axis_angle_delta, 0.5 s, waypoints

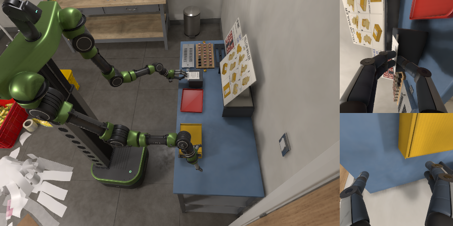R 766 -207 939, 34 30 -89, -16 95 26, 123, tips 0 -71 145, 12 69 147, -12 70 147. L 614 496 875, 99 8 -14, -14 -1 -99, 0, tips 0 7 146, 12 -9 147, -12 -8 147. Base. Camera 760 -684 2155, -14 53 -83, 99 13 -9

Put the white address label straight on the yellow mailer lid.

right position: 0.0 0.0 0.0; gripper: 12.3; thumb: 0.0 0.1 0.0; index: 0.0 -0.1 0.0; middle: 0.0 0.0 0.0
left position: -0.7 -0.4 4.9; thumb: 0.0 -2.5 -1.6; index: 0.0 2.4 -1.1; middle: 0.0 2.1 -1.2
base: 0.0 0.0 0.0
